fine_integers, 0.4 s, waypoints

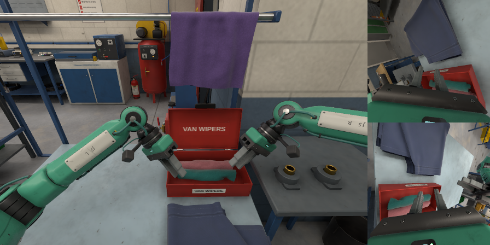R 551 -171 216, -11 61 -78, -35 72 61, 30. L 517 16 212, -24 -58 -78, 53 59 -61, 30. Base. Head 0 30. Camera 146 -1 605, 86 0 -50, 0 -100 0
55054,-17110,21602,-5745,28965,10265,2970,51653,1567,21215,-9435,-27668,10312,2959,0,0,0,-14,5253

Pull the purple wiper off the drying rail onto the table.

55098,-17214,25377,85,30241,13559,2971,51371,1758,25549,-3571,-26185,12129,2959,-6,-4,0,-14,5270
